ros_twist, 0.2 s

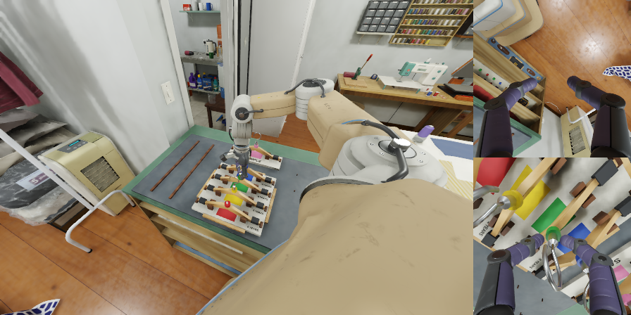R 365 -420 116, 0 0 -100, 88 -48 0, 21, tips 0 -19 146, 0 19 146. L 375 249 228, -1 0 -100, 39 92 0, 41, tips 0 29 146, 0 -29 146. Base. Head -48 43. Camera 72 -63 649, 49 -55 -68, -75 -67 0

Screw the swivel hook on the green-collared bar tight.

right_twist: {linear: {x: -0.001, y: -0.006, z: 0.003}, angular: {x: -0.03, y: -0.02, z: 0.74}}
right_gripper: {position: 0.022}
right_thumb: {thumb_x: 0.000, thumb_y: 0.000, thumb_z: 0.000}
right_index: {index_x: 0.000, index_y: 0.000, index_z: 0.000}
left_twist: {linear: {x: 0.000, y: 0.000, z: 0.000}, angular: {x: 0.00, y: 0.00, z: 0.00}}
left_gripper: {position: 0.041}
left_thumb: {thumb_x: 0.000, thumb_y: 0.000, thumb_z: 0.000}
left_index: {index_x: 0.000, index_y: 0.000, index_z: 0.000}
cmd_vel: {linear: {x: 0.000, y: 0.000}, angular: {z: 0.00}}
head: {pan: 0.00, tilt: 0.00}
